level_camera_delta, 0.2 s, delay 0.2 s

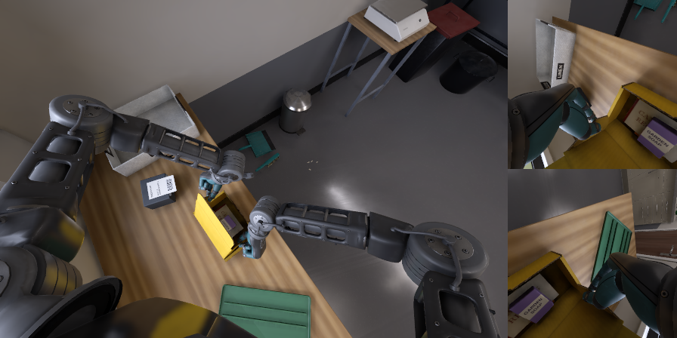R -45 738 7, -72 69 -6, 51 47 -72, 0, tips 20 37 124, 17 52 126, 6 45 62, -10 43 56. L -170 735 173, -32 69 -65, 54 -44 -72, 0, tips 18 -38 124, 18 -52 126, 6 -45 63, -10 -43 56. Base. Head 26 69. Camera 896, 0 93 36, 100 0 0

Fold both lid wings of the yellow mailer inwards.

R518535511486512506500t496516494i503484494m500500500r500499501 L515535514499498513501t500483494i501515494m500500500r500500500
